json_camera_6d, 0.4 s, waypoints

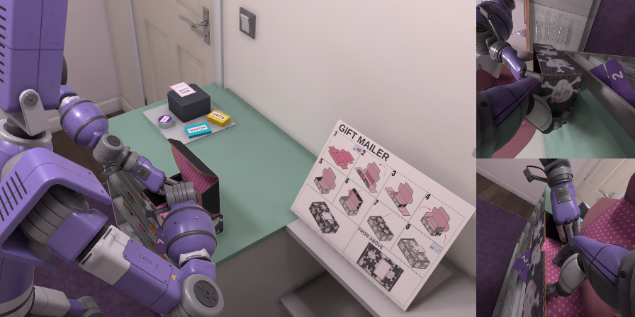R -159 177 1353, 6 75 65, -19 -63 75, 46, tips 15 16 124, 21 77 126, 4 77 126, -13 78 122. L -196 87 1446, 60 23 77, -59 -52 62, 18, tips 15 -34 123, 21 -69 125, 4 -65 125, -12 -65 121. Base. Camera 1817, 1 -77 -64
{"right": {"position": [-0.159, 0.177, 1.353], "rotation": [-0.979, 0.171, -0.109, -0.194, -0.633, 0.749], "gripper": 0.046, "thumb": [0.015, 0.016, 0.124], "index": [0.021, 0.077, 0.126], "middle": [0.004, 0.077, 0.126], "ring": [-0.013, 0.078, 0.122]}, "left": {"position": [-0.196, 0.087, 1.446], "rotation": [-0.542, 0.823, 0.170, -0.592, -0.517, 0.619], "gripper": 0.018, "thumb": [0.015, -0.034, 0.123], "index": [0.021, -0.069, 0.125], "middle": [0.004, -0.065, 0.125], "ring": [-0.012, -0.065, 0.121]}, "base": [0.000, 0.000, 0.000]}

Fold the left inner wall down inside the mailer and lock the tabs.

{"right": {"position": [-0.157, 0.190, 1.358], "rotation": [-0.980, 0.167, -0.107, -0.189, -0.623, 0.759], "gripper": 0.049, "thumb": [0.018, 0.014, 0.125], "index": [0.021, 0.078, 0.126], "middle": [0.004, 0.078, 0.126], "ring": [-0.013, 0.077, 0.122]}, "left": {"position": [-0.198, 0.083, 1.446], "rotation": [-0.543, 0.823, 0.168, -0.591, -0.517, 0.619], "gripper": 0.002, "thumb": [0.019, -0.056, 0.114], "index": [0.020, -0.057, 0.121], "middle": [0.004, -0.056, 0.121], "ring": [-0.012, -0.065, 0.121]}, "base": [0.000, 0.000, 0.000]}
